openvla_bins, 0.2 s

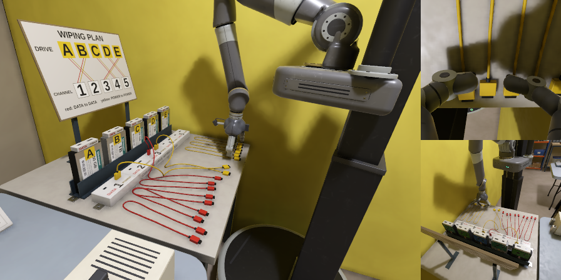R 103 56 1003, -6 90 44, 29 -41 87, 30, tips 0 -28 158, 30 125 157, 0 26 160, -30 125 157. Base. Camera 454, 8 -92 -39

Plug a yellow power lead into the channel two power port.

129 136 131 128 128 128 51 128 128 128 128 128 128 128 128 128 128 128 128 128 128 128
